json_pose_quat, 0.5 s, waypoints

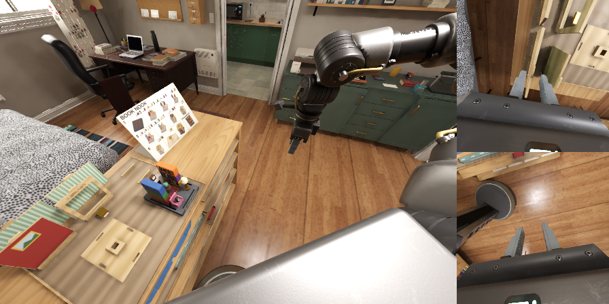R 421 -360 321, 0 0 -100, 76 -65 0, 37. L 508 602 223, 0 0 -100, -64 -77 0, 28. Base. Head -18 48. Camera 125 -24 718, 63 -21 -74, -31 -95 0
{"right": {"position": [0.421, -0.360, 0.321], "rotation": [0.000, 0.908, 0.420, 0.002], "gripper": 0.037}, "left": {"position": [0.508, 0.602, 0.223], "rotation": [0.000, 0.939, -0.343, -0.001], "gripper": 0.028}, "base": [0.000, 0.000, 0.000], "head": [-0.319, 0.839]}

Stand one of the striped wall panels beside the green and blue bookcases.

{"right": {"position": [0.420, -0.360, 0.321]}, "left": {"position": [0.507, 0.603, 0.183]}}
